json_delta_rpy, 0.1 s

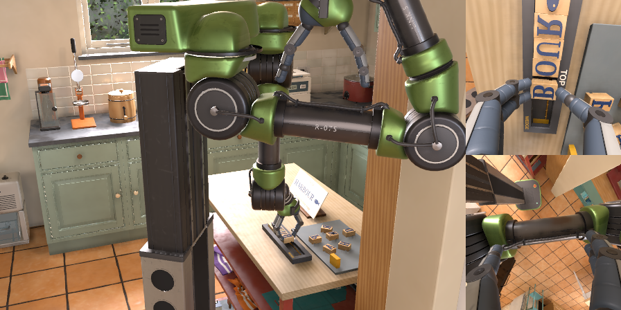R 263 -215 1634, 0 0 -100, 100 0 0, 126, tips 0 -75 146, 12 74 147, -12 74 147. L 86 578 870, -2 -1 -100, 83 56 -2, 37, tips 0 27 145, 12 -27 146, -12 -26 147. Base. Camera 342 -1084 1791, -26 91 -33, 96 27 -1

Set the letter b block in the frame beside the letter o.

{"left": {"position": {"x": -0.7, "y": 1.2, "z": -2.7}, "grip": 0.17}}
